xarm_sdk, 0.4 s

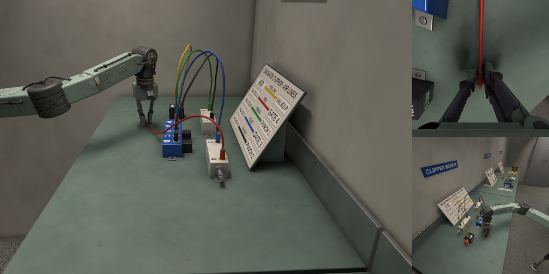R 809 155 20, -3 8 -100, -95 -33 0, 14. Base. Camera 934 -1074 452, 8 92 -38, 100 -8 2
arm.set_servo_cartesian([808.7, 154.7, 20.3, 180.0, 5.0, -71.0])
arm.set_gripper_position(103)
base.move(0.0, 0.0, 0.0)

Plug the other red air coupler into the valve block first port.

arm.set_servo_cartesian([808.7, 154.7, 23.3, 180.0, 5.0, -71.0])
arm.set_gripper_position(3)
base.move(0.1, 0.0, 0.0)
